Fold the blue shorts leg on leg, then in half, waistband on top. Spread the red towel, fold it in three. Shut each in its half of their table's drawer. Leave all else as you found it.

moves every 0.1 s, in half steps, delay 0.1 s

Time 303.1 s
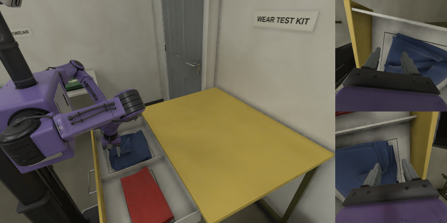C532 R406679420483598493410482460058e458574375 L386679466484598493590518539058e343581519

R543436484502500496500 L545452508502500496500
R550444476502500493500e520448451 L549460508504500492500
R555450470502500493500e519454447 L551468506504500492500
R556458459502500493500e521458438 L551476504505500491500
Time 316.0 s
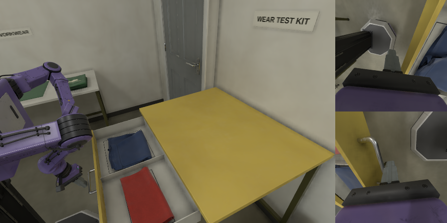C532 R380690383532594514414534462000e419581352 L354669436487599494591514540000e317577500

R522500508e504490495
R526500510e505492491
R531500514500500497500e505494491
R538500516e507490489
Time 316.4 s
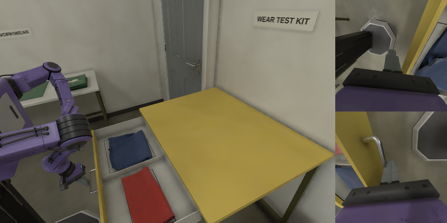C532 R383690384531594514414534462000e420580350 L354669436487599494591514540000e317577500

R545500518502500496500
R550500522
R554500524502500496500
R561500526
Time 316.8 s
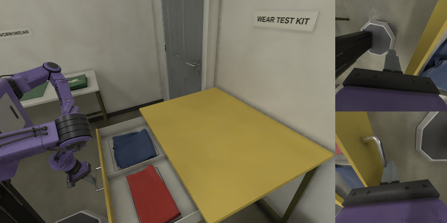C532 R389690387532594514415535462000e421578348 L354669436487599494591514540000e317577500

R565498528502500496500
R571498529502500493500
R572498530e504492489
R572498530e506492488
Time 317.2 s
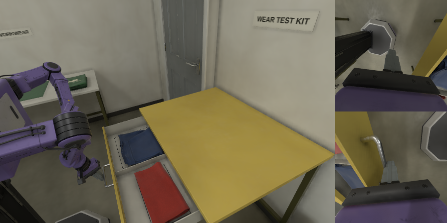C532 R400690392534593516415538462000e422576347 L354669436487599494591514540000e317577500

R572498530502502496500e505492491
R572496530504502495500e504494495
R572496530502500493500e503496498
R572496530e503498498
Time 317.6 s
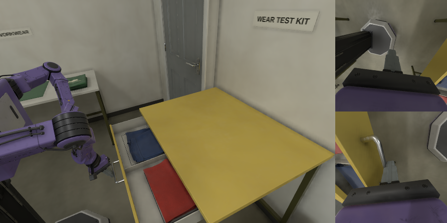C532 R412690397536592516416540463000e422575345 L354669436487599494591514540000e317577500

R572496530501500494500
R572496530504500495500
R572496530
R572496530504500495500
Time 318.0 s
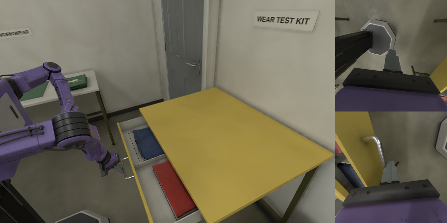C532 R423690402538591517417542463000e422575345 L354669436487599494591514540000e317577500

R571496529502502493500
R569496530e498512504
R569496530501500494500
R570496532502500496500
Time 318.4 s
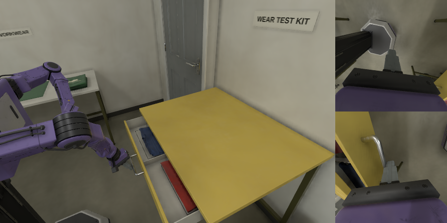C532 R435690407540590518418544464000e422575346 L354669436487599494591514540000e317577500

R570496532504500495500
R569496530504500495500
R565496528504500495500
R558496526
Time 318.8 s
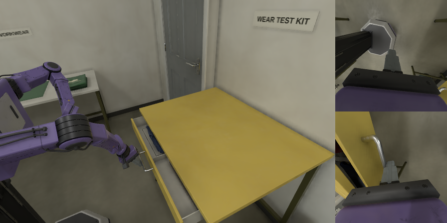C532 R447690413542589519419546464000e421578347 L354669436487599494591514540000e317577500

R550496522502500496500
R545496518502500496500e496518505
R535496516e497514502
R530496512502500496500e498516501
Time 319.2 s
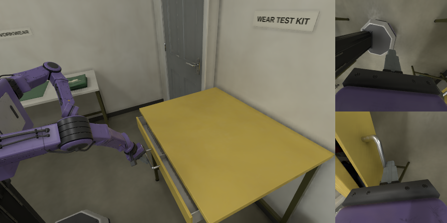C532 R455690416543588519420547464000e420581349 L354669436487599494591514540000e317577500

R523496510
R516496508
R511496504
hold
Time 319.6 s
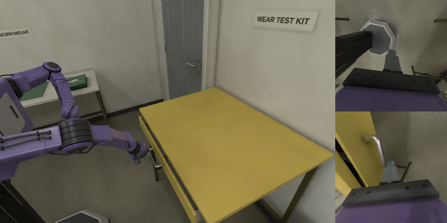C532 R459690418544588520420548464000e420583349 L354669436487599494591514540000e317577500

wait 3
R504496502
R508496504
R511496504
R511496504
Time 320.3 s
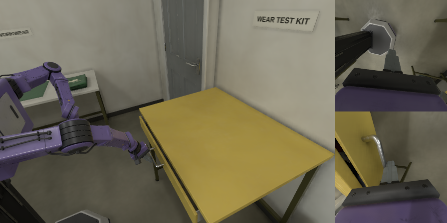C532 R460690418544588520420548464000e420584349 L354669436487599494591514540000e317577500

R511496504
R512496506
R512496506
R511496504
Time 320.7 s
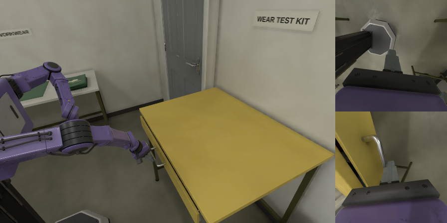C532 R462690419544588520420548464000e419585349 L354669436487599494591514540000e317577500

R511496504
R511496504
R511496504
R512496506
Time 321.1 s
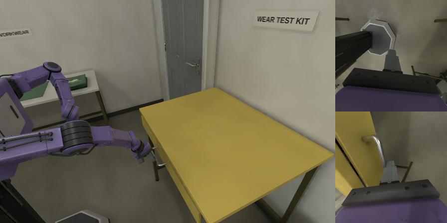C532 R463690420544588520420548464000e419586350 L354669436487599494591514540000e317577500

R511496504
R511496504
R511496504
R512496506
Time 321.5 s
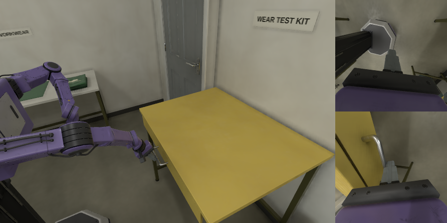C532 R465690421544588520420548464000e418587350 L354669436487599494591514540000e317577500

R512496506
R511496504
R511496504
R511496504
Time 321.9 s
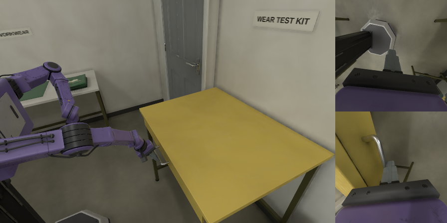C532 R467690421544588520420548464000e418588351 L354669436487599494591514540000e317577500

R512496506
R501500502500500500500
R501498502
hold
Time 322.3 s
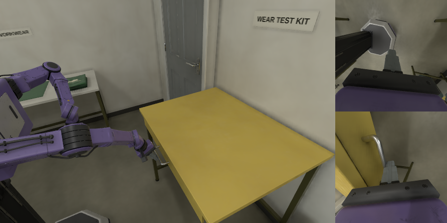C532 R467690421544588520420548464000e417589351 L354669436487599494591514540000e317577500

R501498502500500497500
hold
hold
R491494495 L500500500500500500526
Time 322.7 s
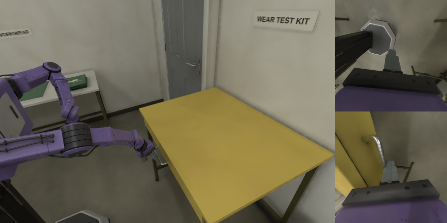C532 R467690421544588520420548464000e418589351 L354669436487599494591514540000e317577500

R477490490502500499514 L500500500500500500540
R457486480500500500508 L500500500500500500532
R448476475500502500516 L499500498500500500521
R438476462496500508500e518446481
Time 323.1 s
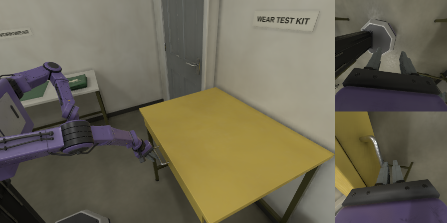C532 R464689420544587520420549465006e419585350 L354669436487599494591514540050e317577500

R443470456494500512536e521446468 L500500500500500500508
R452464451492500516500e521446458 Le498498501
R455460449492500516513 L500500500500500500506
R458458446493500513500
